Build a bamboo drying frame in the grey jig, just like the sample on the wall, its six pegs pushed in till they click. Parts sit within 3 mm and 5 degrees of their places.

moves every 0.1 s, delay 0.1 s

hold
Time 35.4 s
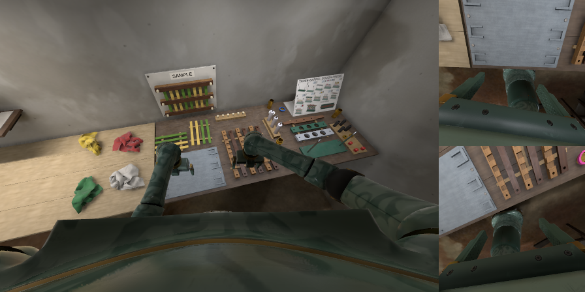C557 R527669329499600500600501503110e580595281 L448675322501600500600499502110e441611251

Le495500500
Le487501501
Le483500502
hold
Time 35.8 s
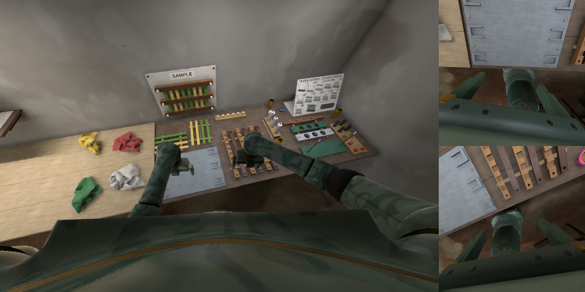C557 R527669329499600500600501503110e580595281 L448675322501600500600500502110e438611251

hold
hold
hold
B502502504
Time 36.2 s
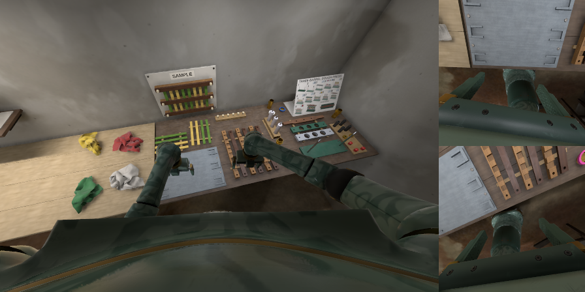C557 R527669329499600500600501503110e580595281 L448675322501600500600499502110e436611251

B508506513
L499500500 B514511523
B519516531
B523519537
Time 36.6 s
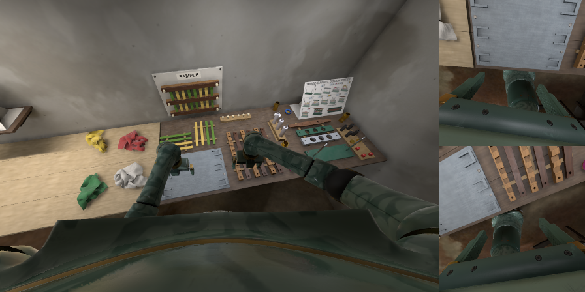C557 R527669329499600500600501503110e580595280 L448675322500600500600500502110e436611252

B524519539
B522518536
B518515529
B512510519
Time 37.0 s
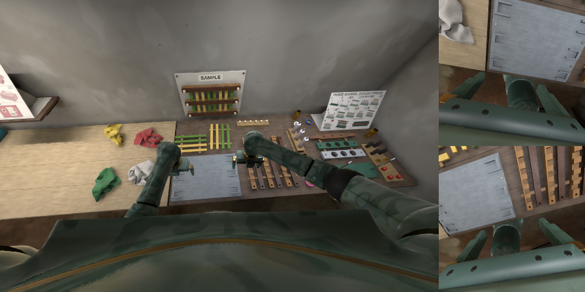C557 R528669328499600500600501503110e582595278 L448675322501600500600499502110e438611250

B505504509
hold
hold
hold
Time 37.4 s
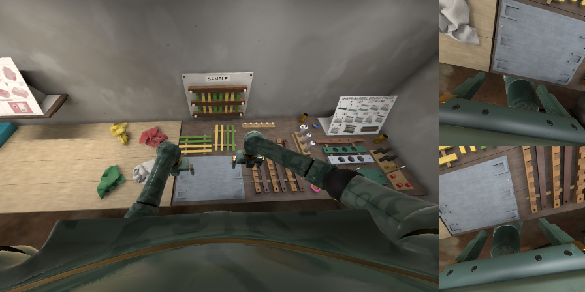C557 R527669329499600500600501503110e580595281 L448675322501600500600499502110e436611251

hold
hold
hold
R501499499e502503501 L501498499e501504499
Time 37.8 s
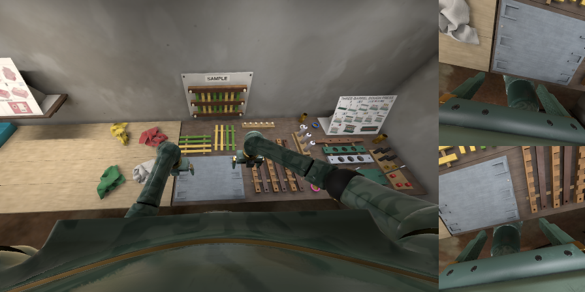C557 R528669329499600500600501503110e580595281 L448675322501600500600499502110e436611251

R501498499e504507501 L501498499e503509498
Re505510502 Le505514498
Re506512503 Le506516498
Re505513503 Le507518499
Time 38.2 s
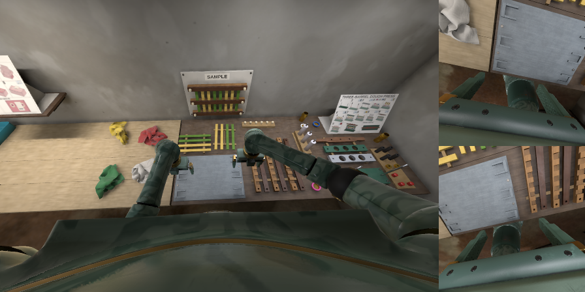C557 R527664329499600500600501503110e581594282 L448671322501600500600499502110e437610251

Re505513503 Le507518499
R500500500e504512503 L500500499e507516500
Re503510503 Le506513500
Re502507502 Le505509501
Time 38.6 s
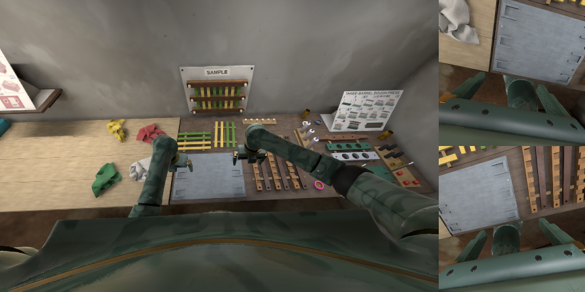C557 R527657329499600500600501503110e583592283 L448663322501600500600499502110e440611250

L500500500
hold
hold
hold
R500492499 L500492500e499501501
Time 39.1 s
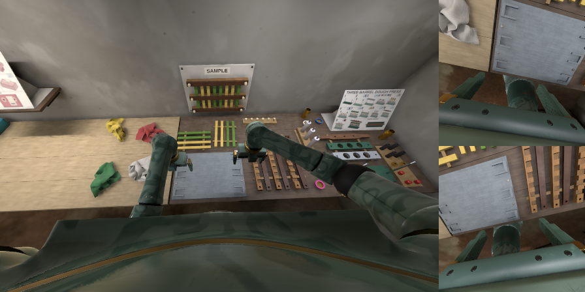C557 R527655329499600500600501503110e584592283 L448662322501600500600499502110e441611250

R500484500 L500485500e499501501
R500488500 L500489500e487501503
L500496500e470500505
R500500499 Le461498507
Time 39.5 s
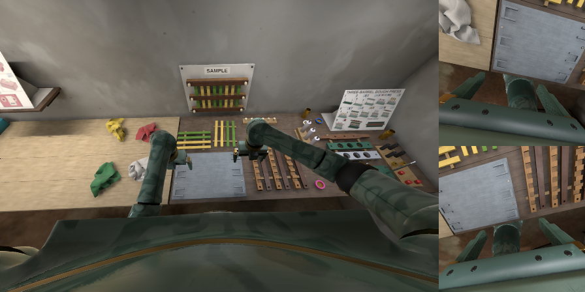C557 R527651329499600500600501503110e585591284 L448657322501600500600499502110e439611251

Le459495509
Le459492511
Le460489514
Le461486516
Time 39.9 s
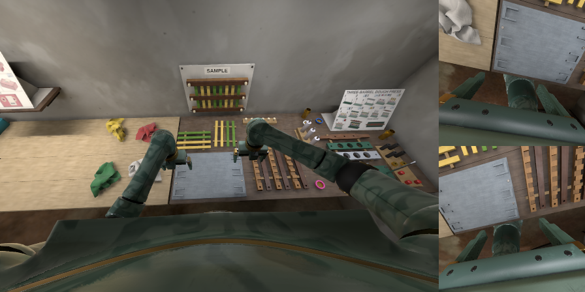C557 R528651328499600500600501503110e585591284 L448657322500600500600500502110e422609255

Le462483518
R499486500500500500489 L497487499500499499500e464480519
R499463500 L493465499500498499500e471482515
R500445500500500500468 L486449500500495499500e475482512
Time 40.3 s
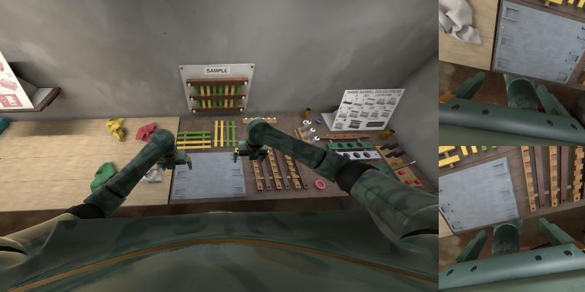C557 R527649328499600500600501503108e586590284 L448655322500600500600500503110e406602262

R500437500 L478444501499492499500
R500439500500500500481 L470444501499490500500
R499446500 L464446501500489500500
R499457500499500499491 L461449501500488500500
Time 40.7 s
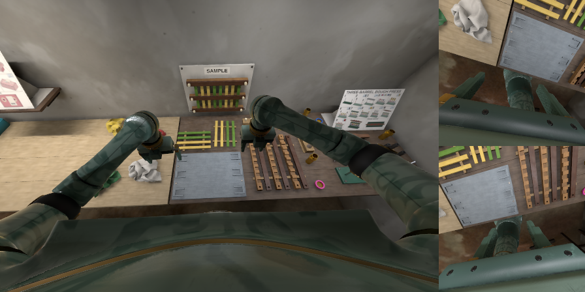C557 R527624329499600501600501503057e590579293 L439633322500600500599500513110e393593267

R500468499 L460450501499487500500e463459505
R500479499 L463454501499488500500e469462501
R500489499 L467460501500489500500e474465499
R500495500 L474469500500491500500e481472498
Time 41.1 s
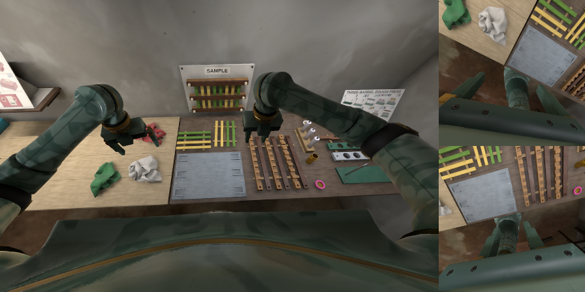C557 R528610328500600500600500503048e593569298 L422612323500600500595500531110e378577268

L481477500499493500500
R500499500500500500497 L487485501
L493492500500498500500
L497497500
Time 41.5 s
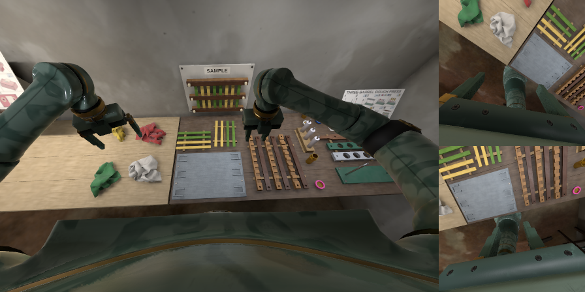C557 R527609328500600500600500503045e592567299 L413602323500600500592500540110e371567267

hold
hold
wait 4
L501499499
R501499499
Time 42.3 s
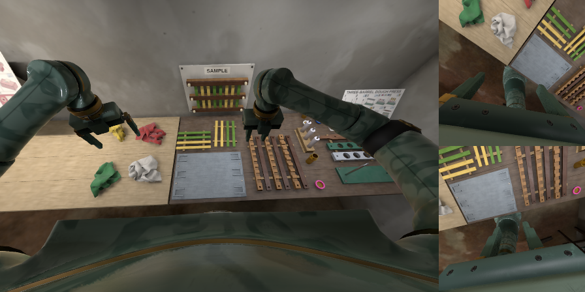C557 R527609328500600500600500503045e592568299 L412601323500600500591500541110e371566267

L500499499
hold
hold
hold
R500501499 L500501500
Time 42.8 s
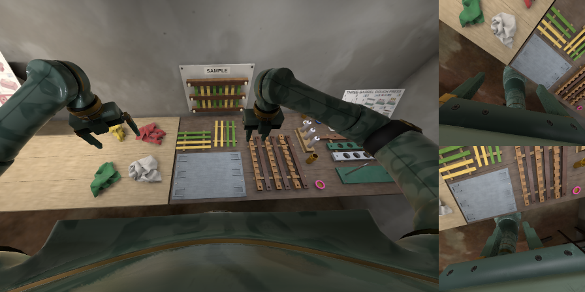C557 R528608328500600500600500503045e593567299 L412601323500600500591500541110e371566267

R500505499e503498502 L500504500e496496501
R500508500e504497504 L501508499e494495501
R500511500e504500504 L500511499e494499501
R500514500e504504503 L500514500e495504501
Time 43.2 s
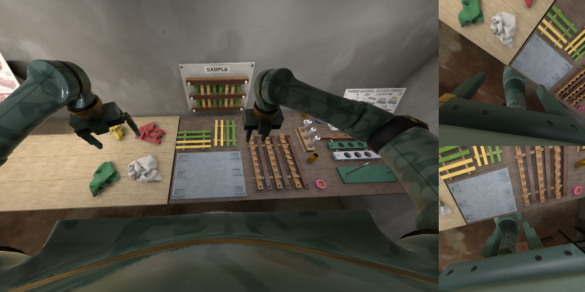C557 R528608328500600500600500503045e593564300 L413601323500600500591500541110e369563267

R500518500e503509503 L500518500e496509501
R500521500e503512502 L500521499e497512500
R500523499e503514501 L500524499e497514500
R500526499e502516501 L500526500e498516500
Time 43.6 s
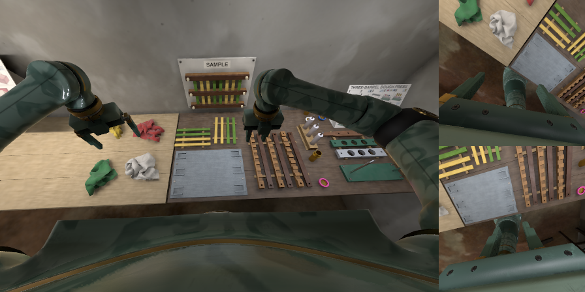C557 R528609328500600500600500503045e595560301 L413601323500600500591500541110e368558267

R500524500e502516501 L500524500e498517500
R500520500e502515502 L500520499e498516501
R500520499e502516502 L500520499e498517501
R500521499e502517502 L500521500e499518501
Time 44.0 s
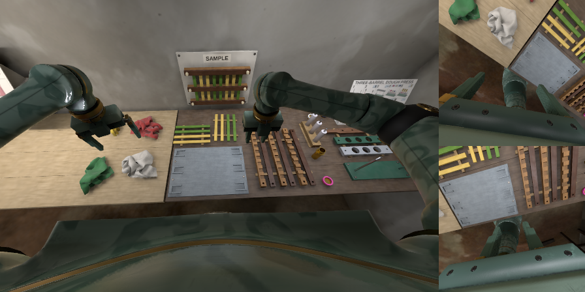C557 R528610328500600500600500503045e595557301 L412603322500600500591500541110e367556266

R500521500e502517502 L500521500e499518501
R500521500e501517502 L500521500e499518501
R500521500e501518502 L500521500e499518501
R500520500e501517502 L500520499e499518501
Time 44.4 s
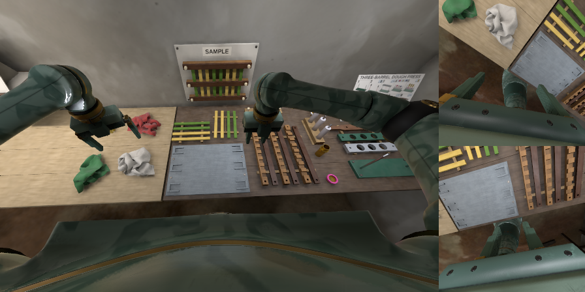C557 R528610327500600500600500503045e596555301 L413603322500600500591500541110e366554266

R500521499e502517502 L500521499e499518501
R500520499e502517502 L500520500e499518502
R500521500e501519502 L500521500e499519502
R500521500e501518502 L501521499e499519502
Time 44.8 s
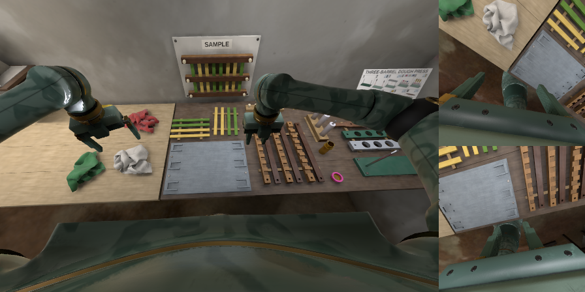C557 R528610326500600500600500503045e596554301 L412603321500600500591500541110e366553265

R500520500e501517502 L501520499e499518502
R500519500e501517502 L500519500e499517502
R500519499e501517502 L499519500e499518502
R500520499e502517503 L500520499499500500500e499518502
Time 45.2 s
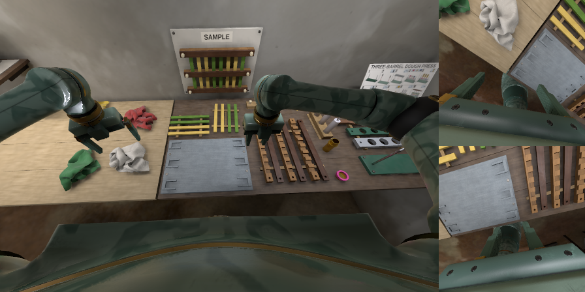C557 R528610325500600500600500503045e596553301 L413603320500600500591500541110e365552265

R500521500e502518503 L500521499e499519502
R500520500e501518503 L500520500e499519501
R500519500e501518503 L500519500e499518501
R500519500e502517503 L500519500e498517501
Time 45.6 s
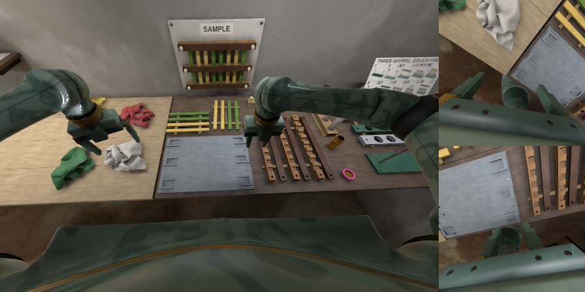C557 R528610323500600500600500503045e597552301 L413603318500600499591500541110e365551263

R500519500e502517503 L501519499e498517501
R500520500e502517503 L501520499e498518501
R500519499e502517503 L500519500e498518501
R500518499e502517504 L499518500e498517501
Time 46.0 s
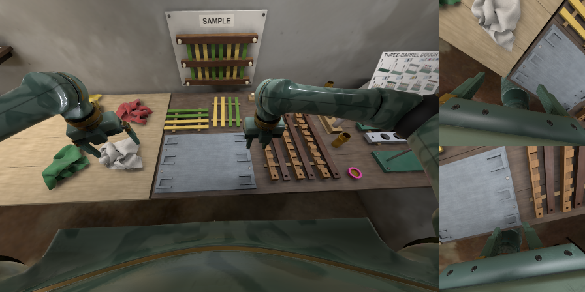C557 R528611321500600500600500503045e597552301 L413603316500600499591500541110e364552262

R500520500e502518504 L500520500e498518501
R500520500e502518504 L501520499e498519502
R500519500e502517504 L500519500e498518502
R500519499e502517505 L500519500e498518502
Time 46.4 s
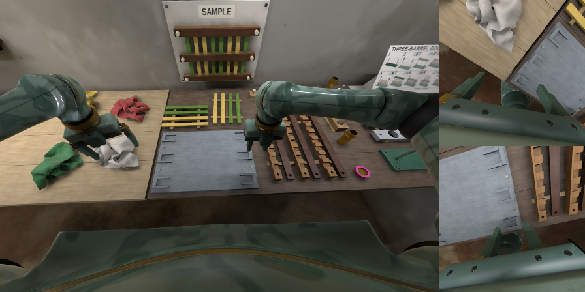C557 R528610319501600500600499503045e598551300 L413603314500600499591500541110e363551261

R500521499e502518505 L500521499e498519502
R500521500e501518505 L500521499e498519501
R500519500e501517505 L500519500e498518502
R500518499e502516505 L500518500e498518502
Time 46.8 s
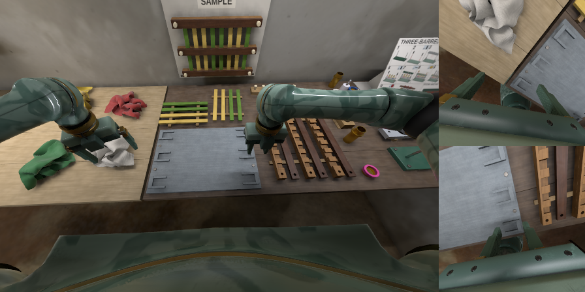C557 R528610316501600500600499503045e598548299 L413603311500600499591500541110e363549258

R500519499e502516506 L500519499e498518502
R500518500e502515506 L500517499e498517502
R500514500e502513506 L500514500e498516502
R500510499e502509505 L501510500e498513502
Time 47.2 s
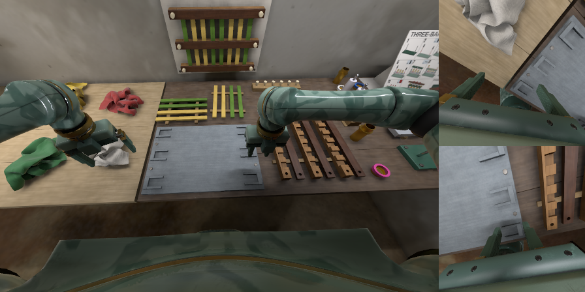C557 R528609313501600500600500503045e599546298 L413602307500600499591500541110e362547255

R500507499e501504504 L500508499e498508501
R500504500e501500503 L500505499e499504500
R500501500500500501500e500499501 L500501499501500500500
R500501499
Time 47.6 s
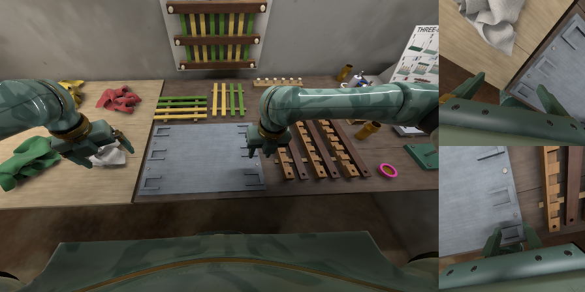C557 R528607311500600500600500503045e599544298 L413600305500600500591500541110e361547254

hold
hold
hold
R503500502500495500500
R506500505500489500500
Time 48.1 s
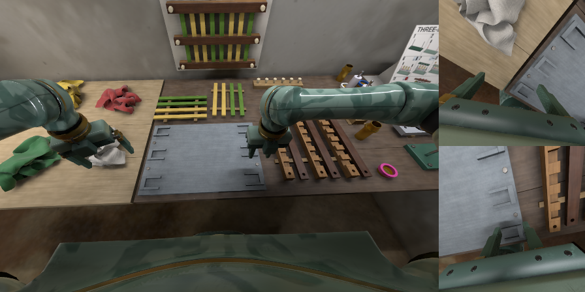C557 R528607311500600500600500503045e600544298 L413600305500600500591500541110e361547254

R512500510500480499500
R518500515500471499500
R521500518500466500500
R522500519500463500500
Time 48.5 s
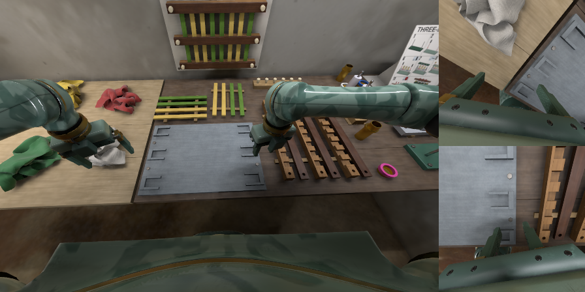C557 R533607315500600500595500531045e603545296 L413600305500600500591500541110e361547254

R523500519500462500500 L500500500
R523500519500462499500
R523499519501462499500
R523499519501461500500
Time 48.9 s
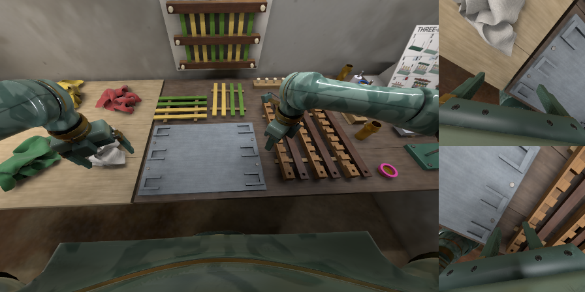C557 R543607323500600499564500577045e608547291 L413600305500600500591500541110e361547254

R523500519500462500500
R522500519500462499500
R522500519500462499500
R523499519500462500500
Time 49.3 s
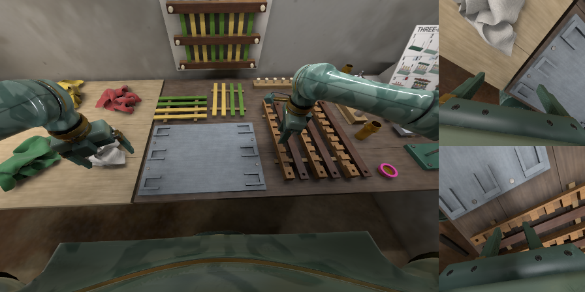C557 R552607332500600500512500599045e610549288 L413600305500600500591500541110e361547254

R523499519501462500500
R523500519501462500500
R522500519500462499500
R522500519500462499500
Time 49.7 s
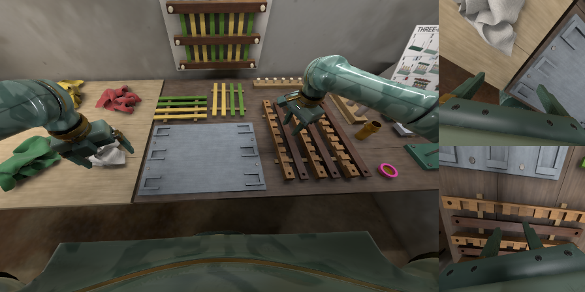C557 R562607340500600500456500590045e611551286 L413600305500600500591500541110e361547254

R522499519500462500500
R523499519500462500500
R522499518501462500500
R521500518501463500500
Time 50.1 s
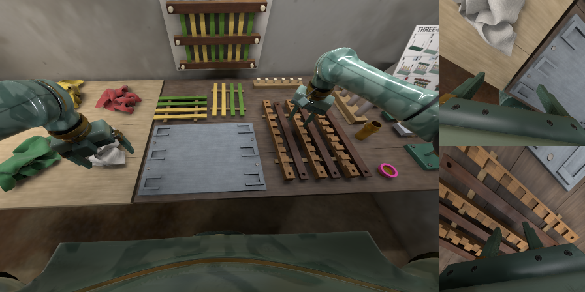C557 R572607349500600499415500553045e610553287 L413600305500600500591500541110e361547254

R518501516500468499500
R516502513500474499500
R511505509501481500500
R507509506501488500500
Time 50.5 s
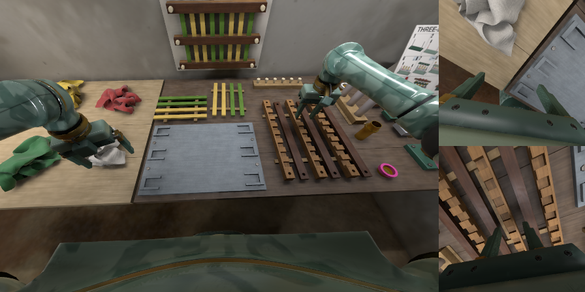C557 R580608356500600499400500507045e608555289 L413600305500600500591500541110e361547254

R504509503
R501505500500498500500
hold
hold
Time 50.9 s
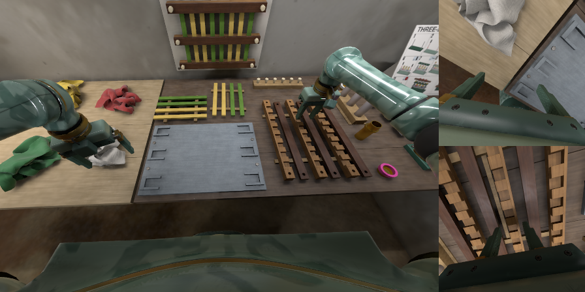C557 R582611358500600500400500496045e607557289 L413600305500600500591500541110e361547254

hold
R500500500
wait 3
R500506499
R500513499500501500500
